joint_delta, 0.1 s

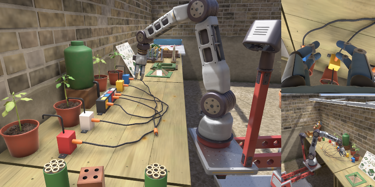R joints 45 11 105 -2 50 -138, 694 -384 92, 16 -19 -97, -5 98 -20, 43, tips 19 -29 146, 18 30 146, -18 30 146, -18 -29 146. Torso joints 196. Base. Camera 686 881 409, 0 -95 -33, -100 1 -1

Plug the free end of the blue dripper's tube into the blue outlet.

R474425595512436437499t500500500i500500500m500500500r500500500 B500500500
